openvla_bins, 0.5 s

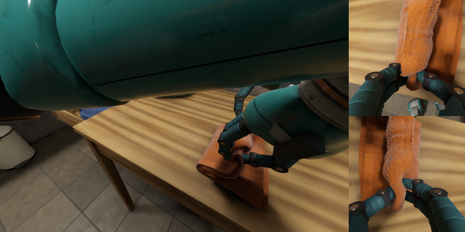R 183 0 315, -43 82 37, -84 -52 19, 4, tips 0 -22 143, 12 -1 146, -12 0 145. L 111 67 220, -14 53 84, 83 52 -19, 7, tips 0 22 144, 12 -1 147, -12 -2 147. Base. Head 0 34. Camera 1060, 0 -83 -57

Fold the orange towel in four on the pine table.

147 151 131 135 120 140 0 128 128 128 128 128 128 128 128 128 147 152 131 137 119 141 0 128 128 128 128 128 128 128 128 128 128 128 128 128 128
